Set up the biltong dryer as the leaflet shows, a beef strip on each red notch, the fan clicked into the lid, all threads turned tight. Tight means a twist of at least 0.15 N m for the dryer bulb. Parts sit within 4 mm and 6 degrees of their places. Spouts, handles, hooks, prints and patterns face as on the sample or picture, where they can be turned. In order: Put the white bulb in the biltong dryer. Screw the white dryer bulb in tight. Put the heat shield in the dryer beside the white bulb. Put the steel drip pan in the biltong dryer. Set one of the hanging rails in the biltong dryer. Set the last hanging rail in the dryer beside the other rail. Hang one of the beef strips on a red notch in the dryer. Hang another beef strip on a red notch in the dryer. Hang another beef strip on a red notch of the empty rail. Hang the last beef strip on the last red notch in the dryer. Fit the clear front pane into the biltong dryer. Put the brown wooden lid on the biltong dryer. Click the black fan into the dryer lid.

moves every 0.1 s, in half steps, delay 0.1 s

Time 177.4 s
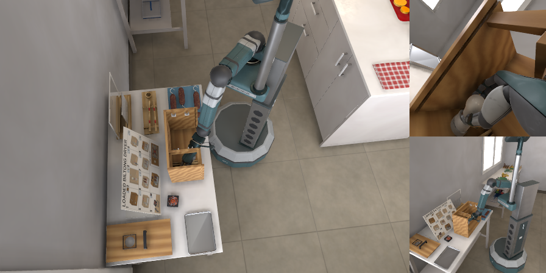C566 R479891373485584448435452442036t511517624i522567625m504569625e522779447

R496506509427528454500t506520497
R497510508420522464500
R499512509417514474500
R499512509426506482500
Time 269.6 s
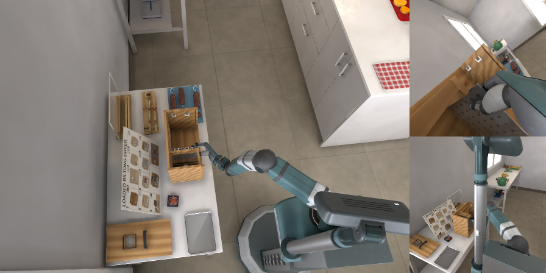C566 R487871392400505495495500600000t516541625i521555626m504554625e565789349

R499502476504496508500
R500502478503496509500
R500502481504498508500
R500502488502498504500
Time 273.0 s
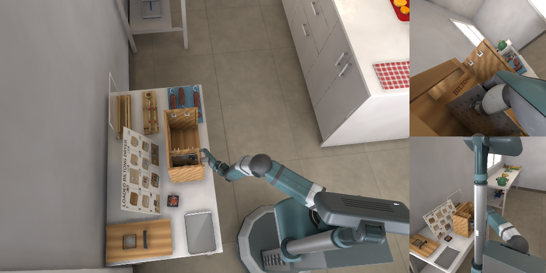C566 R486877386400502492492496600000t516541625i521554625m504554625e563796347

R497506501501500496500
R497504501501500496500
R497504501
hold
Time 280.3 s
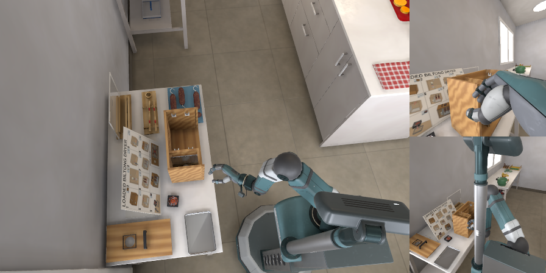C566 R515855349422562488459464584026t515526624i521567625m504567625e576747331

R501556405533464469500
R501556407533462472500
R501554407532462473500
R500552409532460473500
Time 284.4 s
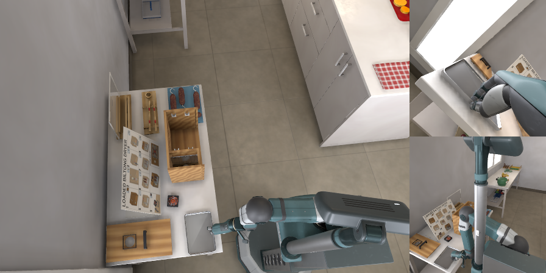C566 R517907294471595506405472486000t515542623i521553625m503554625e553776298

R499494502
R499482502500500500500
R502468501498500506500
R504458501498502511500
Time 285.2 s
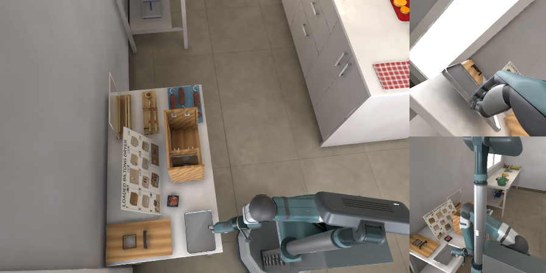C566 R517895294460592505409461487000t514543623i521554625m502555625e556769298

R503490499498500506500
R500496500
hold
hold
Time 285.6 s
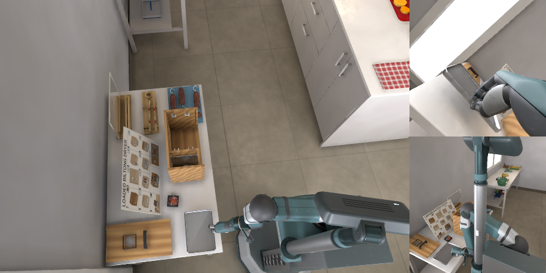C566 R517893294457590505410458488000t514543623i521554625m502555625e556769298

R502482501
R500460500
R493434500501500503500
R484416502
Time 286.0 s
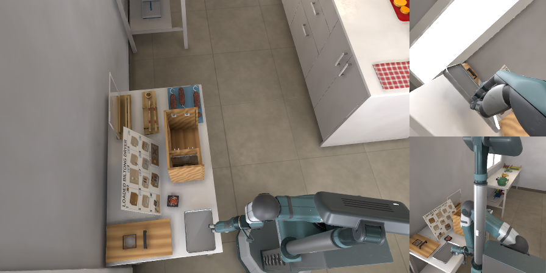C566 R517885294457590505410458488000t514543623i521554625m502555625e560761298

R474400502501500503500
R469392503502500504500t506534480i498473484m503483490
R466390504
R463390505502500504500
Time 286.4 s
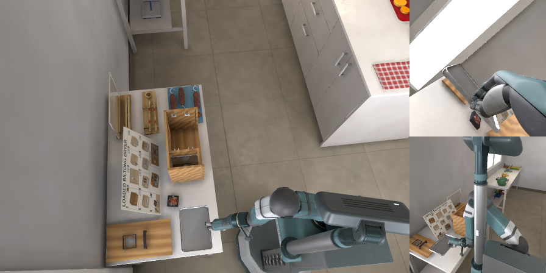C566 R510863294456589506411456487000t514543623i521554625m503555625e574741299

R463392505502500504500
R466394504502500504500
R469404503502500504500
R474420502
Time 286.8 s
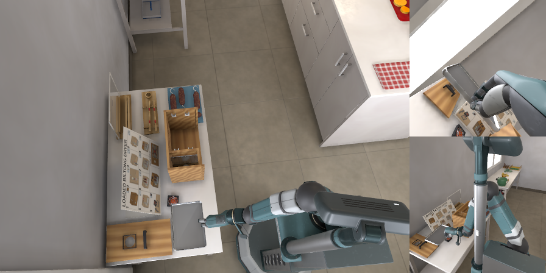C566 R504843295454588507412455486000t514543623i520554625m504555625e587730300

R482444502501500503500
R487464501
R494484501
hold
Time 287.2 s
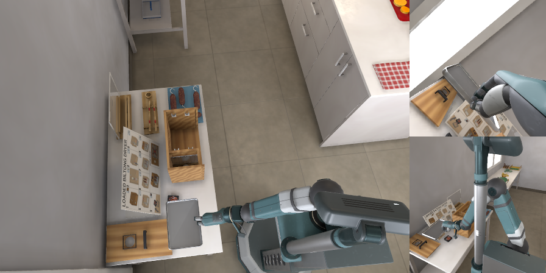C566 R500833296453588508412454486000t514543623i520554625m504555625e597725300

R500498500
hold
hold
B504500497
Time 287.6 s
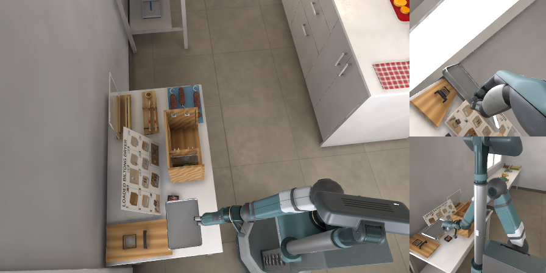C566 R500832296453588508412454486000t514543623i520554625m504555625e597725300

B511500491
B520500484
B528499477
R502500504 B535499471
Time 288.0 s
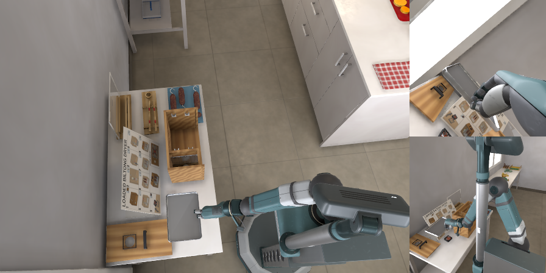C566 R500832305453588509412454489000t514543623i520554625m504555625e597725306

Rt506534481m502482489 B542499467
B549498463
B554498456
B560497453
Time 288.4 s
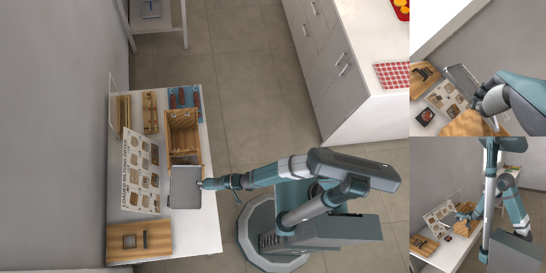C566 R503833344455588515411454500000t514542623i520554625m503554625e599725334

R502498501 B564497450
B567497448
R502498501 B570496446
B571496443
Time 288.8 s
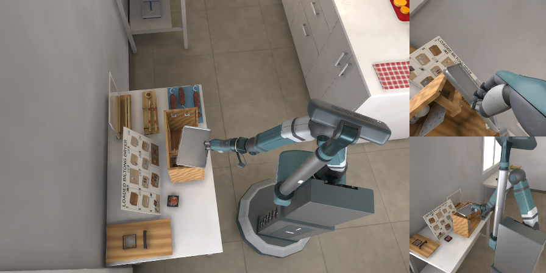C566 R513833393458588522412454514000t514542623i520554625m503554625e607725368

B572496443
B571496445
B571496445
B569496447
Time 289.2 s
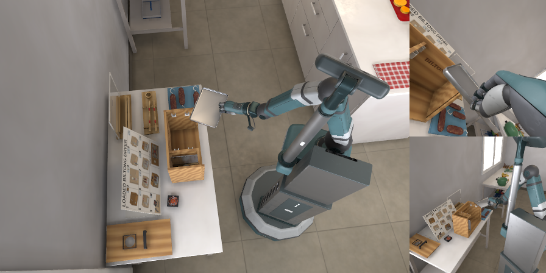C566 R533833443462588529416454529000t514542623i520554625m503554625e622725402

B566497449
B561497453
B556497456
B551498460
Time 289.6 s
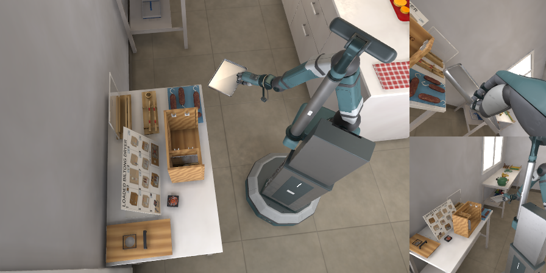C566 R558833484467588534421454541000t514542623i520554625m503554625e639725430

B545498466
B538498470
B531499476
R499498497t506534481m503482488 B523499484
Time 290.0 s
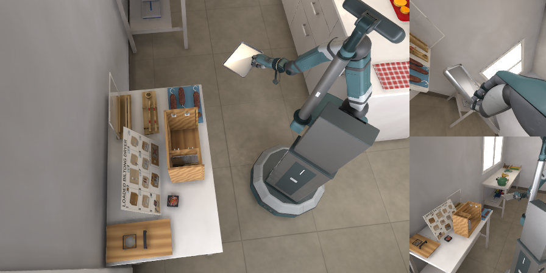C566 R576833507470588537425454548000t514542623i520554625m503554625e652725446

R498498496 B515499489
hold
B501499502
B500499512
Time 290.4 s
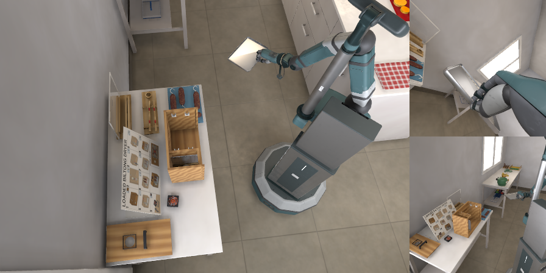C566 R579833511470588537426454549000t514542623i520554625m503554625e654725449

B500499524
R502498501 B500499537
B500499548
R498498496 B500499558
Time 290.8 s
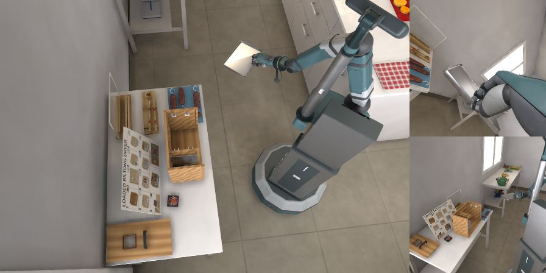C566 R571833503467588535422454543000t514542623i520554625m503554625e652725448

B500499566
B500499572
B500499577
R499500497 B501499579
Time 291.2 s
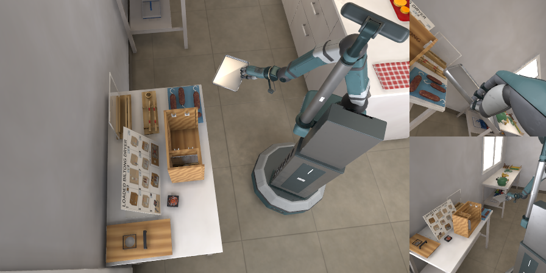C566 R553833477460588526414454524000t514542623i520554625m503554625e644725441

B501499578
B501499577
R502498501502500501500 B500499574
B501499568
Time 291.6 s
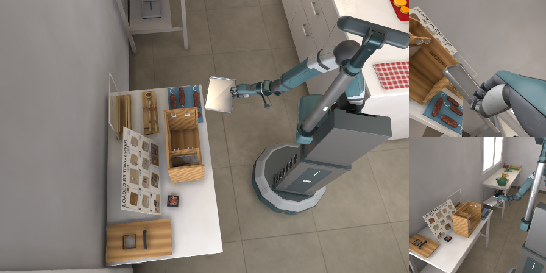C566 R542833447455588516411454503000t514542623i520554625m503554625e638725434

B501499560
Rt506533482i499473484 B501499551
B501499541
B501499530
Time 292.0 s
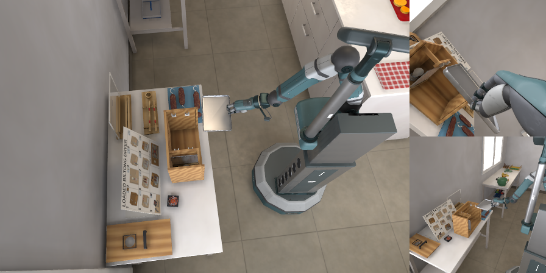C566 R538833428453588510412454490000t514542623i520553625m503554625e635725429

R502498501 B500499518
R501498503
hold
hold
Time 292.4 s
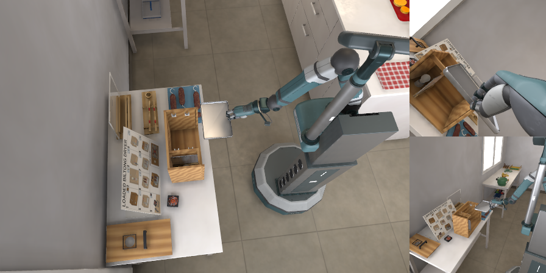C566 R537833422453588508412454486000t514542623i520553625m503554625e635725426

hold
hold
R512516500 B500500500
R523538501
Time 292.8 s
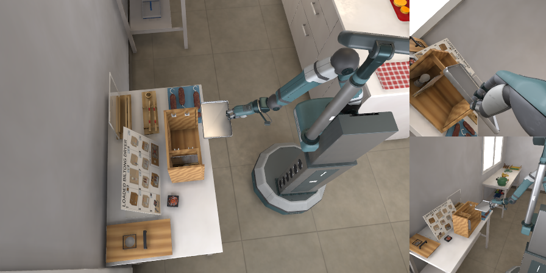C566 R538834422453588508412454486000t514542623i520553625m503554625e634725427

R535568501
R540590500
R540608500
R532618499
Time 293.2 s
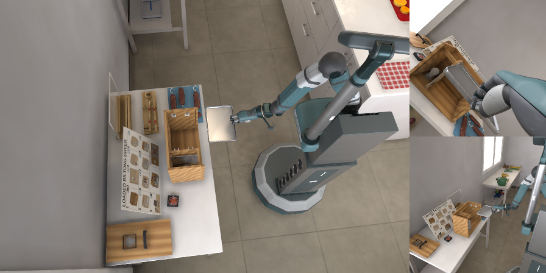C566 R545849422453588508412454486000t514542623i520553625m503554625e625730426

R516622498
R502622497
R487622494
R476618493500498500500
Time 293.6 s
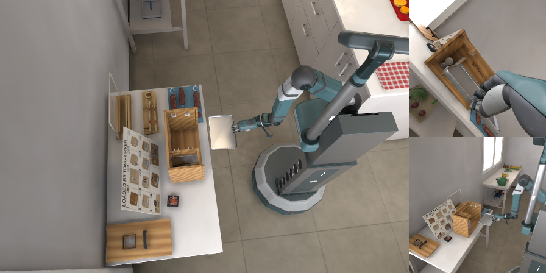C566 R547875422453588508412454486000t514542623i520553625m503554625e604750426

R466604494
R463586495
R470560495
R481536497
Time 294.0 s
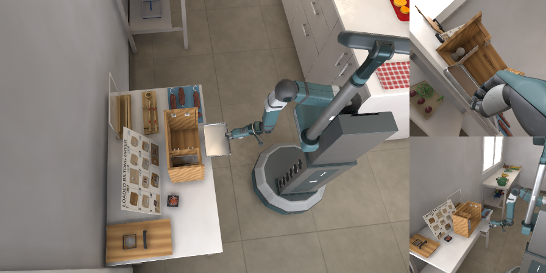C566 R540897421453588508412454485000t514542623i520553625m503554625e592773425

R489514498t505533482i499472484m502482488
hold
hold
hold
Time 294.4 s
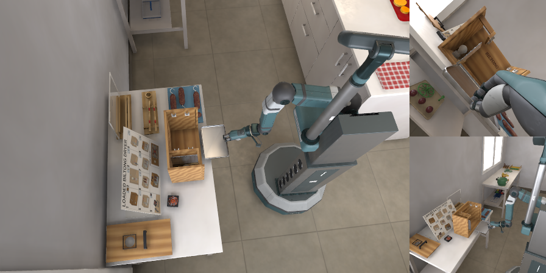C566 R538900420453588507412454485000t514542623i520553625m505554625e590778425

R484502499497500501500
R466506497
R457506496
R457502496499500502500
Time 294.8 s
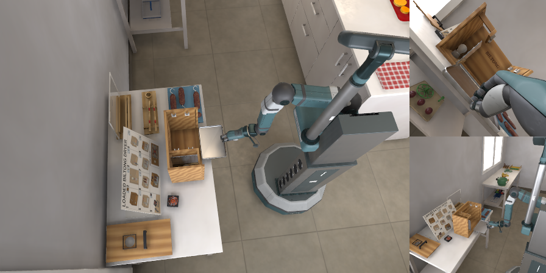C566 R532901420453588507412454486000t515542623i520553625m505554625e590780424

R456500495
R456500495
R456500495
R457498496499500502500
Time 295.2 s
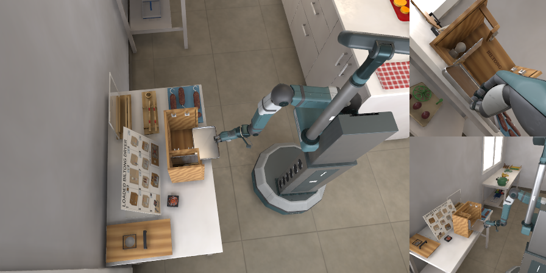C566 R523902419453588506412454486000t515542623i520553625m505554625e590782424

R463498497
R472498496
R485498497
hold
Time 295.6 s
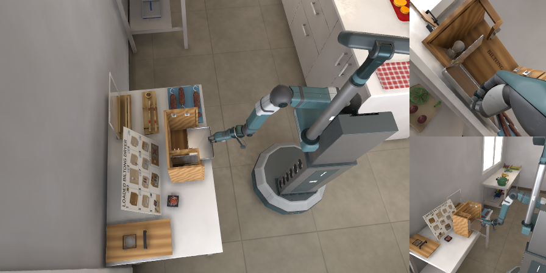C566 R516902418453588506412454486000t515542623i520553625m505554625e589783424

R500498500
hold
R497498501
R484498499500500500500
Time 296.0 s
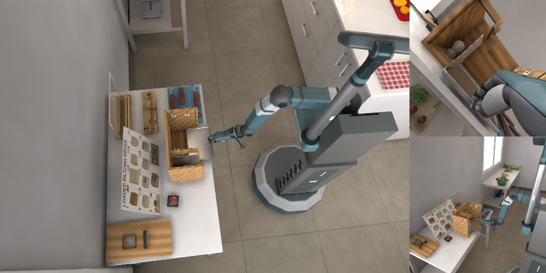C566 R516902418453588506412454486000t515542623i520553625m505554625e589783424

R469500496
R457500496
R453498495
R451498494498500499500
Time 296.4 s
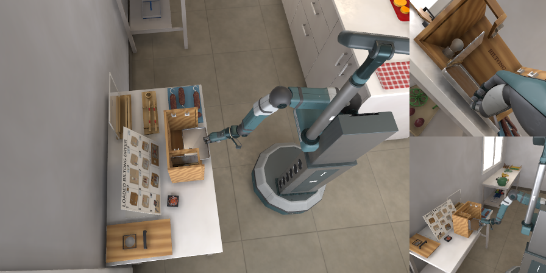C566 R509902417453588506412454486000t515542623i520553625m505554625e589785424

R451498494
R451498494
R454500496
R463502497500500500500
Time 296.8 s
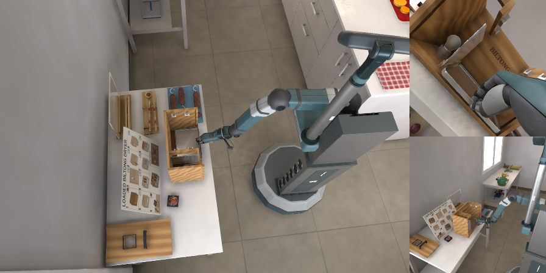C566 R497902416454589505412455486000t515542623i520553625m505554625e588790423

R475506498
R488504497500500500500
hold
hold
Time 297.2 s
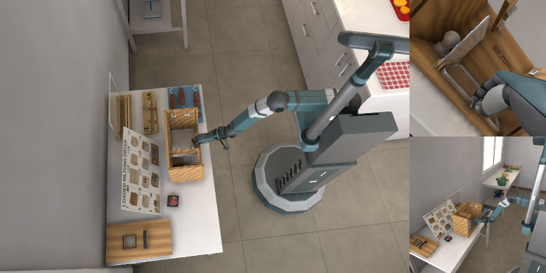C566 R493904416455589505411456486000t515542623i520553625m505554625e588793423

R502498501
Rt505530485i498474485m500483489
Rt504523490i499478489m500485491
Rt503517493i499483491m500487492
Rt503513496i499488494m502490494
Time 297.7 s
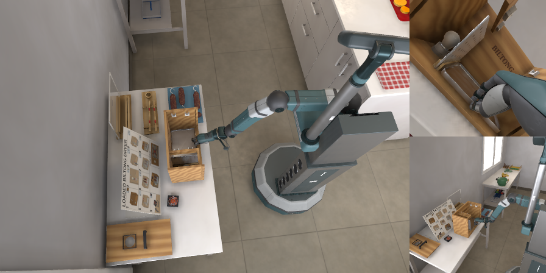C566 R493903416455589505411456486000t514541624i521553625m502553624e588793423

Rt502511496i500490495m503493495
Rt502509497i500491496m500494496
Rt501508497i499492497m499494497
Rt501505498i499494498m500496498
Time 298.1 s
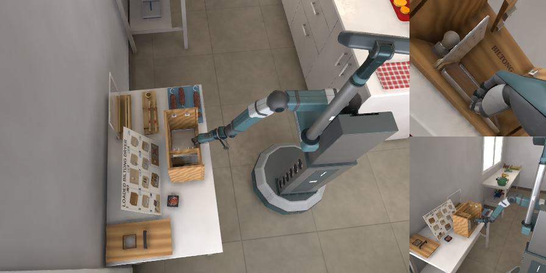C566 R493903416455589505411456486000t515540624i522554625m504554624e588793423

Rt500502499i500498499m501498499
Rt500499500i500501500m501501500
Rt500497501i500503500m501503500
R500502500t500495501i500505500m501505500
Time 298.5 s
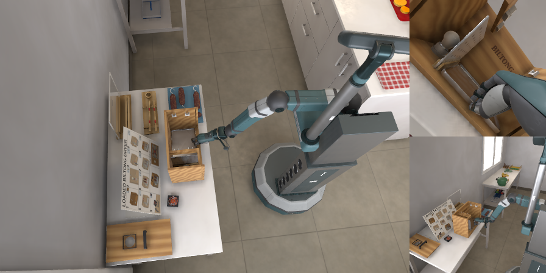C566 R493903416455589505411456486001t515540624i522556625m505556625e588793423

Rt500492501i500505500m500506500
Rt500491501m499504501
Rt500490501
Rt500490501m499500500
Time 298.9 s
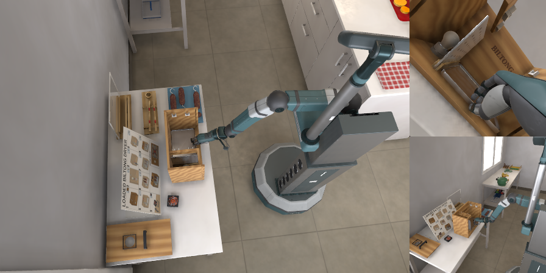C566 R493903416454589505412455486009t515537623i522561625m505561625e588793423

Rt500490502
Rt500490502
Rt500490502
Rt500490502
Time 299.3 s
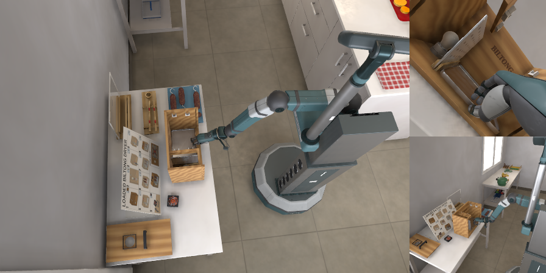C566 R493903416454589505412455486011t515535623i522561625m504561625e588793423

Rt500489502
hold
R504504501
R504492501t500489502
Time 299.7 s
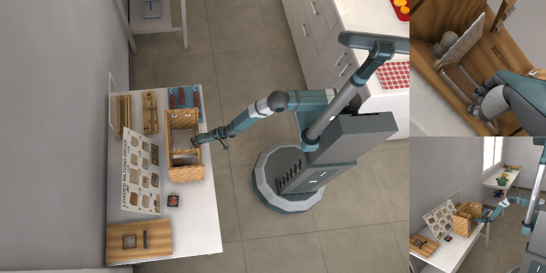C566 R493903416454589505412455486012t515534623i522561625m504561625e588793423

R507476500t500489503
R515460503t500493502
R522454503t500504500
R522462503t500509499
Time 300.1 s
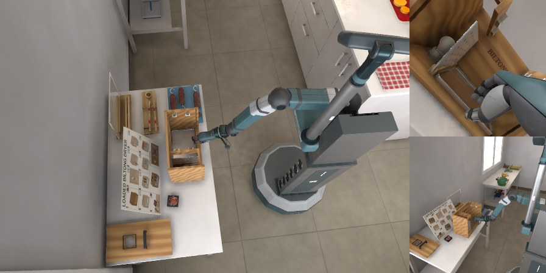C566 R496897416454589505412455486023t515523626i522561625m504561625e588787423

R516476501
R509488501t500505499
hold
R500498500
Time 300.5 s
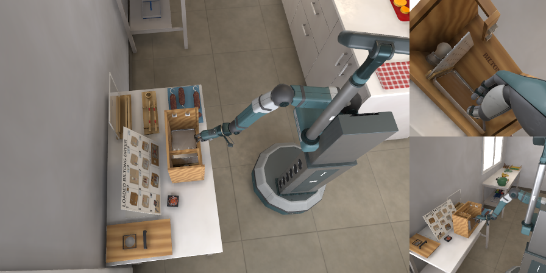C566 R499892416455589505411456486014t515532625i522561625m504561625e590781423

hold
R500498500498500499500t500496500i499505500m500505500
R501496496493504500500t500492500i499508500m500508500
R501494491483508503500
R504490483470512506500
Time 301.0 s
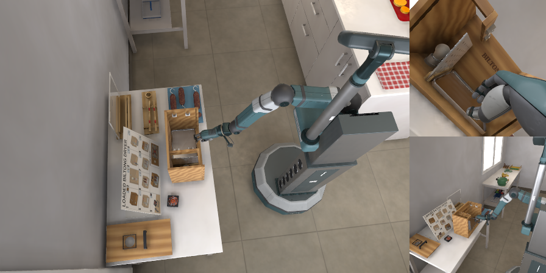C566 R498891415454589501411454491026t515526625i521568625m504568625e590780423

R507486478461516508500m500502500
R508482474454516508500
R508482474451516509500
R506484473448516509500
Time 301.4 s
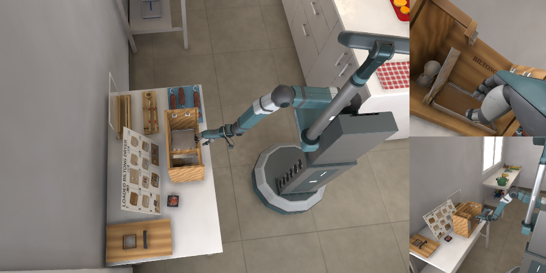C566 R499888410449584482414451514030t515524625i521569626m504569625e590780422

R507486471447514508500
R507484471447514508500
R507484471448512506500
R507486471448510506500
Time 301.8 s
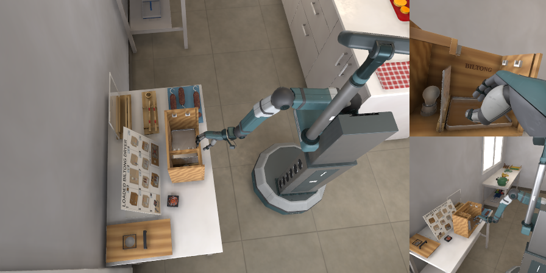C566 R501884403441569458420457542030t515524625i521569626m504570625e590781420

R507486471447510508500
R507486471445508507500
R507486471446506505500
R505486470446504505500
